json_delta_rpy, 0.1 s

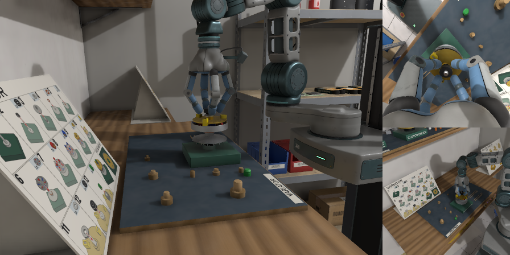R 461 -23 1021, 0 0 -100, 100 -4 0, 37, tips 0 -28 157, 28 0 158, 0 28 158, -28 0 157. Base. Camera 693 725 1154, -23 -94 -24, -97 24 -2

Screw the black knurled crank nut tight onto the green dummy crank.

{"arm": {"rotation": {"roll": 0.0, "pitch": 0.0, "yaw": 12.6}}}
